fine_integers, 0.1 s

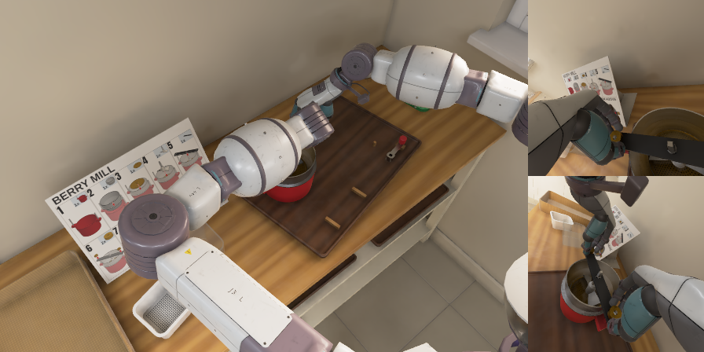R 826 -5 178, -2 -1 -100, 29 96 -2, 23, tips 21 36 153, 34 79 154, 9 79 155. L 726 179 178, 0 1 -100, -44 -90 -1, 22, tips 22 -37 153, 34 -77 155, 9 -81 155. Base. Camera 65 381 1146, 54 -17 -82, -32 -95 -2
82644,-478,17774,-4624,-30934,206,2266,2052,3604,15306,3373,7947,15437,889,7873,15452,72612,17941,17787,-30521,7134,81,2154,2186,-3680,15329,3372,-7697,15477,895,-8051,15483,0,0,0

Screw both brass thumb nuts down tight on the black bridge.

82521,-376,17842,-8931,-30046,142,766,2188,4203,15219,3340,7783,15398,884,7688,15397,72518,18040,17879,-29293,11381,35,654,2178,-4221,15200,3345,-7546,15418,896,-7782,15415,7,-14,0
